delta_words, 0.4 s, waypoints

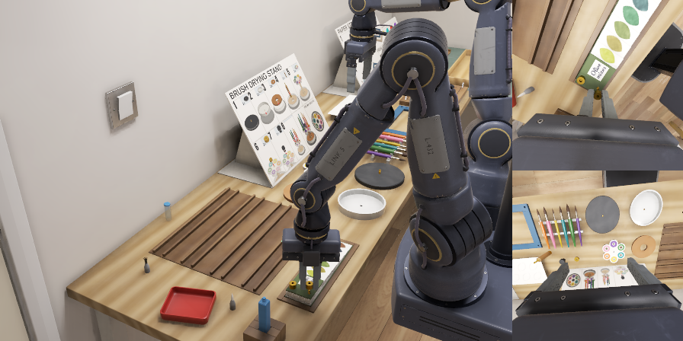R 280 519 1447, 0 100 0, -51 0 -86, 110. L 95 736 850, 0 100 0, 100 0 -7, 14. Camera 790, -1 48 87, 100 2 0

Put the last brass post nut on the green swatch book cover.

R right 0 L down 9 away 3 close 6
